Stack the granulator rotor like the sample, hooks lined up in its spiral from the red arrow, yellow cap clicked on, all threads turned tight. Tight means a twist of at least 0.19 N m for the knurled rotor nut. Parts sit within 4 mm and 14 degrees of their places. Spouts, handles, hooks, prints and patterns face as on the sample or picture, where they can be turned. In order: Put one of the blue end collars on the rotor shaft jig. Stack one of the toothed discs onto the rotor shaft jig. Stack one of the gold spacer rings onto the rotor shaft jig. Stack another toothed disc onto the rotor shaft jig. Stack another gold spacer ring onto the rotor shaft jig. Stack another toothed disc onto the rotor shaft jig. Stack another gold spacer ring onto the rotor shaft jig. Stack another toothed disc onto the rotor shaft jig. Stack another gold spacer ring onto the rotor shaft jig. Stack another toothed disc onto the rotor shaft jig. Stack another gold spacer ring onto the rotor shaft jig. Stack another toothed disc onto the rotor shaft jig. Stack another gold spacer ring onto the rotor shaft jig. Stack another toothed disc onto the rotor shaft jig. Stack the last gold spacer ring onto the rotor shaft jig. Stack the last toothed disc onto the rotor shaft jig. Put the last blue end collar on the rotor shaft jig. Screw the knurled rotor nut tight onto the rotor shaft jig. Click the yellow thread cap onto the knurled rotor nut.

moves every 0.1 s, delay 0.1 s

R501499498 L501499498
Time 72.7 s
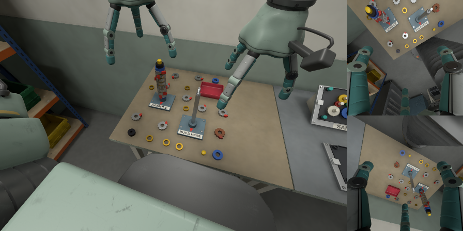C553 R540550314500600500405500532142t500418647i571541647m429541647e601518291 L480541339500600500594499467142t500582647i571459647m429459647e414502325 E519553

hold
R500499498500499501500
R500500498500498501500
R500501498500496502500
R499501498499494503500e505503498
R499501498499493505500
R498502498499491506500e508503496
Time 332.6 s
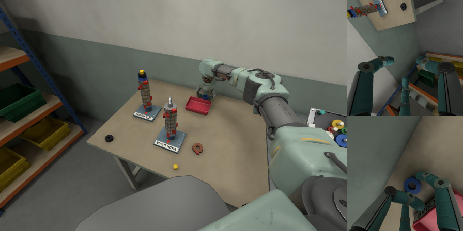C545 R551628430516591537464541416047t500528602i528516649m471517649e570561344 L375556309509570570491571430056t500536647i531482646m469482647e358546205 E478545

Ri493496500m507496500
Ri492495500m508495500
Ri491495499m509496499
Ri492497499m510497499
Ri492499498
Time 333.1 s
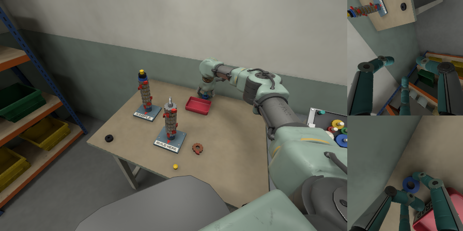C545 R551628430516591537464540416041t500528602i526512651m474513651e570561344 L375557309509570570491571430056t500536647i531482646m469482647e358546205 E478545

Rm509499498
hold
R501498499
R501494499
R501490498
R500484495
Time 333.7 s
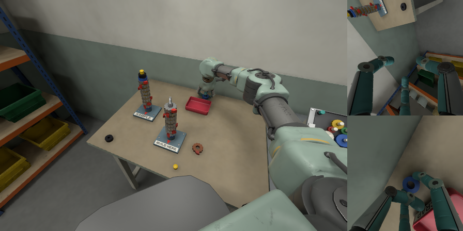C545 R551627430516591537464540416041t500528602i526512651m474512651e570560344 L375557309509570570491571430056t500536647i531482646m469482647e358546205 E478545

R499479489
R497474476500501500500
R494473462500502500500
R491475449
R488482441500502500500e533483488
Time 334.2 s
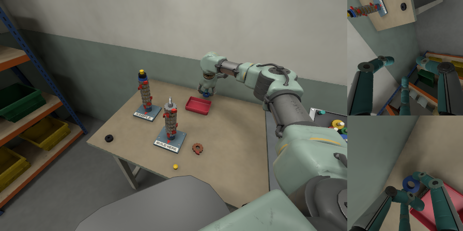C545 R549618421516591538463541416041t500528602i526512651m474512651e582554341 L375556309509570570491571430056t500536647i531482646m469482647e358546205 E478545

R486491437499502500500e527486489
R484499436499503500500
R483506436
R483509436499503500500
R484510436
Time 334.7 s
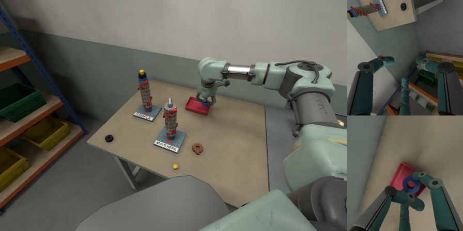C545 R542616395517591537461541418041t500528602i526512651m474512651e592550336 L375557309509570570491571430056t500536647i531482646m469482647e358546205 E478545

R485510436499503500500
R486511438
R487513443499502500500
R491517458
R494520474
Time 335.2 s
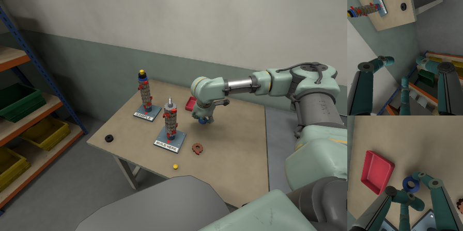C545 R536622368518591537458541419041t500528602i526512651m474512651e592551337 L375557309509570570491571430056t500536647i531482646m469482647e358546206 E478545

R498519488500501500500
R500515495
hold
R501503499
hold
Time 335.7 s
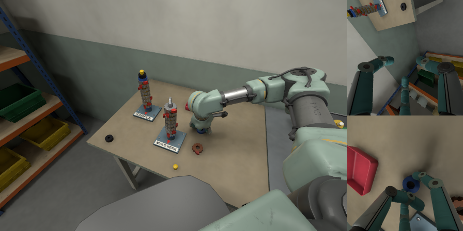C545 R535628364519591536457541419041t500528602i526512651m474512651e591554337 L375557309509570570491571430056t500536647i531482646m469482647e358546206 E478545

hold
hold
Ri510506500m490506500
hold
Ri510506501m490506501
Ri513508501m487508501
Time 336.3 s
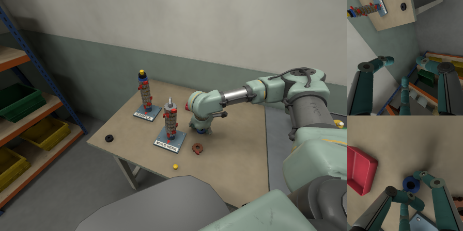C545 R535628364519591536457541419048t500528602i531514650m469514650e591554337 L375557309509570570491571430056t500536647i531482646m469482647e358546206 E478545

Ri513509501m487509501
Ri513510501m487510501
Ri510510501m490509501
hold
hold
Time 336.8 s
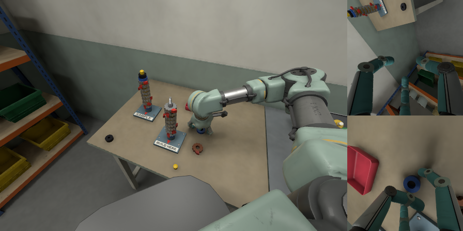C545 R535628364519591537457541419062t500528602i540519651m460519651e591554337 L375557309509570570491571430056t500536647i531482646m469482647e358546206 E478545

hold
R500497496
R499491494499500500500
R497481491497501501500i494497500m507497500
R496474491495503502500i492494499m509495499
R497475492491506505500i497498499m503499499
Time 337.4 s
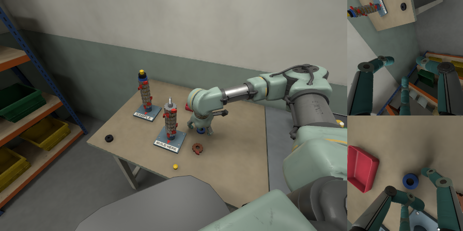C545 R534623361518592533456538419061t500528602i539520652m461520652e591550337 L375557309509570570491571430056t500536647i531482646m469482647e358546206 E478545

R499482496487508508500i502503498m498503498
R501488499484510511500i503504498m497503498
R503491500483511512500m498502498
R503492501483511512500i499501498m500500498
R504493502484510513500i498500498m502500498
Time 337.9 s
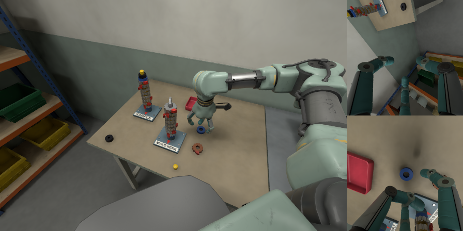C545 R533617360507599510440512421064t500528602i540523649m460523649e596547334 L375557309509570570491571430056t500536647i531482646m469482647e358546206 E478545

R505497504484510513500i498499498m503499498
R507501505485510514500i498499499
R507504505485510514500
R507506505486511515500
R507507505486511515500
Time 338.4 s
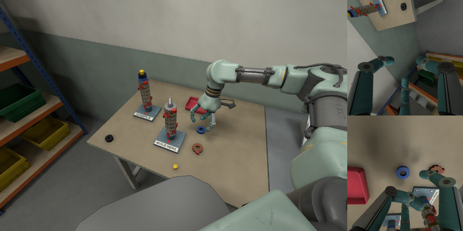C545 R535618361486598486430480432060t500528602i538522647m463522647e601550331 L375557309509570570491571430056t500536647i531482646m469482647e358546206 E478545

R507508505487511515500
R506509504487510516500
R506510502488510516500
R506510501489510517500
R505510501489510517500
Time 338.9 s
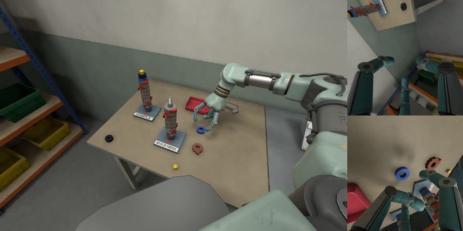C545 R537622363460587472429451450060t500528602i538522647m463522647e606556327 L375557309509570570491571430056t500536647i531482646m469482647e358546206 E478545

R504510500490510516500
R503510500491509515500
R502507499494507511500
R502504499496505508500
R501501499
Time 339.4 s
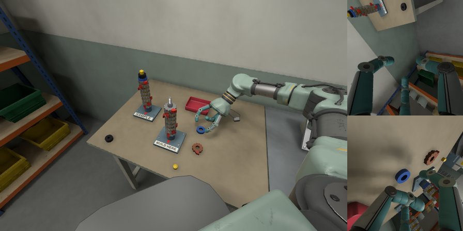C545 R537626363440573468435432466060t500528602i538522647m463522647e608562324 L374557309509570570491571430056t500536647i531482646m469482647e357546206 E478545

hold
hold
hold
R501503499500500500500
R502507499
R502513498
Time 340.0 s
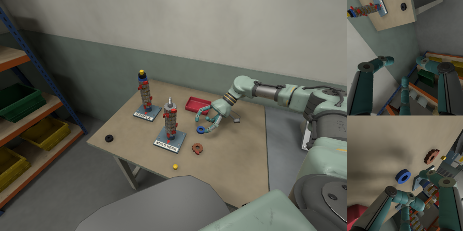C545 R538627363439572468436431467060t500528602i538522647m463522647e608563324 L374557309509570570491571430056t500536647i531482646m469482647e357546206 E478545

R502516498e494505505
R501515499
R500510500
R500505499
hold
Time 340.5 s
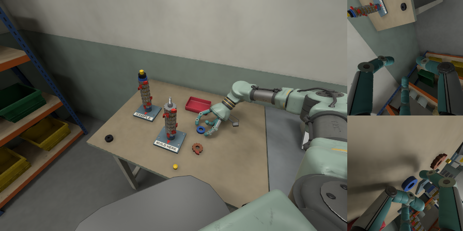C545 R538633363439572468436431467060t500528602i538522647m463522647e607565325 L374557309509570570491571430056t500536647i531482646m469482647e357546206 E478545

hold
R500498499
hold
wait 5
Ri492495500m507496501
Ri495497502m505497502
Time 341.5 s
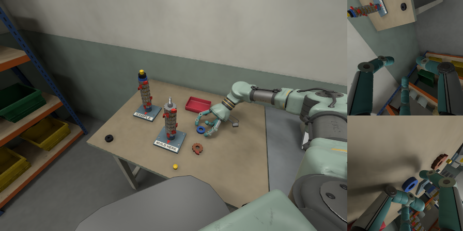C545 R538633363439572468436431467058t500528602i536521647m464521647e607565325 L374557309509570570491571430056t500536647i531482646m469482647e357546206 E478545

Ri495497502m505497502
Ri494497502m505497502
Ri493496501m506496501
Ri492496500m507496500
Ri491495500m508495500
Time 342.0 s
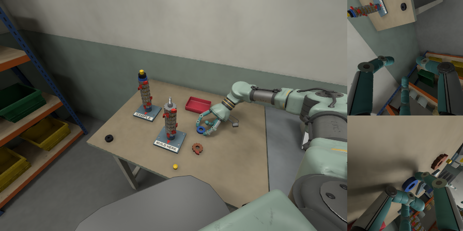C545 R538633363438572468436431467045t500528602i527516650m472516650e607565325 L374557309509570570491571430056t500536647i531482646m469482647e357546206 E478545

R500499500i491495499m508495499
Ri491494498m509495499
Ri490494498m510495499
R500500499
Rm509496498
Ri489495497m509497498
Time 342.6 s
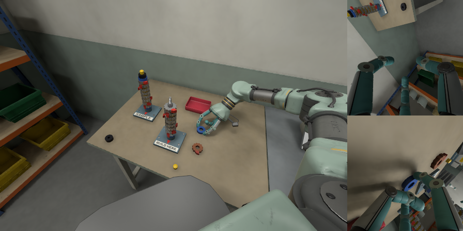C545 R538633363438572468436431467042t500528602i527514651m474514651e607564325 L374557309509570570491571430056t500536647i531482646m469482647e357546206 E478545

Ri489496497 L501499500t500497500i497501501m503501500
R501497499 L504503502498501500500t500496499i496502499m505503499
R500492499 L509508505496501501500t500497500i498501500m502501500
R500485499 L517518512493502501500t500495499i495503499m505503499
R498478498500501500500 L524526518490503502500t500500501i500500501m499500500
R495467495 L530535523487505502500t500501500
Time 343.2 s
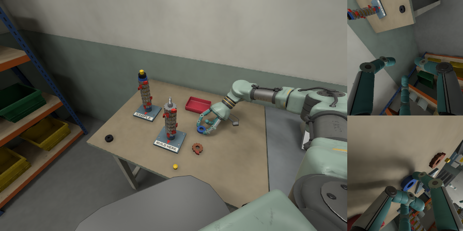C545 R538630363438572468436431467041t500528602i526512651m474512651e608563324 L378561312510574566489567427046t500531646i527484646m474485646e357546213 E478545

R490456493500502501500 L534539526486505503500
R486446492500503501500 L536542528485505503500
R484442491500503501500 L537542528485505503500
R482439492499503500500e503478499 L537542528485505504500
R481439492499503500500e500477502 L536542528485505504500
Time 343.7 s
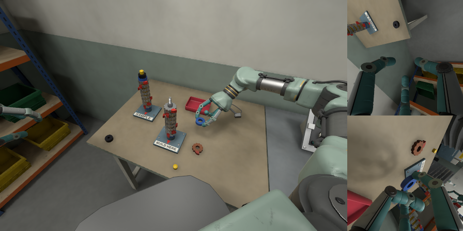C545 R532610360437572471435430469041t500528602i526512651m474512651e612555322 L393579324511587547480548415049t500533646i528484647m472484646e360548237 E478545

R479439493499504501500 L536542528485505504500
R478441494500504501500 L536543527485505504500
R474442494500504501500 L536543527486505505500
R470444493500504501500 L536543527486505505500
R462450490500504501500 L535544527486505505500
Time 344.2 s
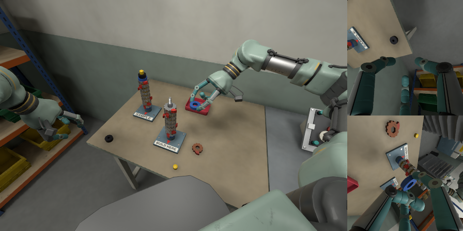C545 R522584358435571474434430474041t500528602i526512651m474512651e610546323 L409599336508597525471526408049t500533646i528484647m472484646e371552263 E478545

R457457488500504501500 L534544526486505505500
R454468484500504500500 L531543523487505505500
R456478482500504500500e478484515 L527539520489505505500
R465488483 L519530514492504504500
R477495487500502501500 L511520507494502503500
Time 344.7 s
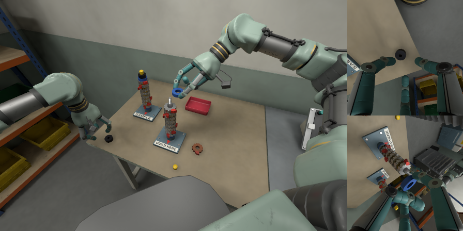C545 R504569352433571478432430478041t500528602i526512651m474512651e602539329 L423619346502600504462504407049t500533646i528484647m472484646e389558283 E478545

R488499492 L504510502
hold
hold
hold
hold
hold
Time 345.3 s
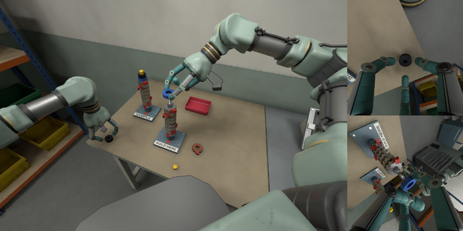C545 R500569350432571479433429479041t500528602i526512651m474512651e601539330 L424623348500600500461500408049t500533646i528484647m472484646e391560285 E478545

hold
L499498499
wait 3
R501503499 L499503498
R503508499500500499500 L499508498
R503516499 L499514498
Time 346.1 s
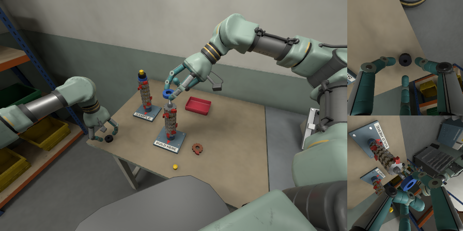C545 R500570350433571479432429479041t500528602i526512651m474512651e601540330 L424624348500600500461500408049t500533646i528484647m472484646e391560285 E478545

R502521499 L499516498
R500523498 L500514499
R500521498500500500500 L500511499
R499516498
R499511498
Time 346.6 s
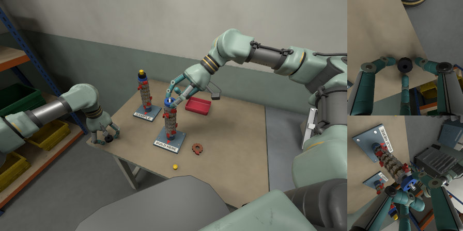C545 R501579350433571479432430479041t500528602i526512651m474512651e602544329 L424630348500600500461500408049t500533646i528484647m472484646e392564285 E478545

R499505498
hold
R500499499
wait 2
Ri508505500m492505500
Ri509505500m491505500
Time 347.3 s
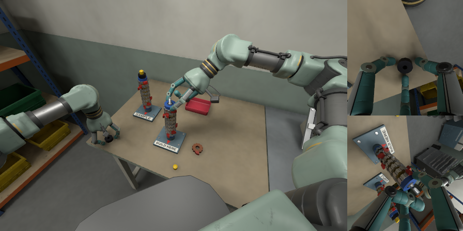C545 R501581350433571479432430479041t500528602i526512651m473512651e602545329 L424630348500600500461500408049t500533646i528484647m472484646e392564285 E478545

Ri509505500m491505500
Ri506504499m495504499
Ri503503498m497503498
Ri501503498m498503498
Ri500502498m499502498
